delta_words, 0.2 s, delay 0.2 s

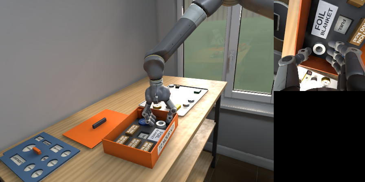R 73 433 741, 5 100 -1, -97 5 24, 52, tips 0 -38 176, 30 36 178, 0 37 179, -30 36 178. Base. Camera 484, -3 35 94, 100 9 0

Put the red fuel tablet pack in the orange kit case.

R right 1 up 54 away 32 ccw 5 close 7t500505499i500498500m500497499r500498500
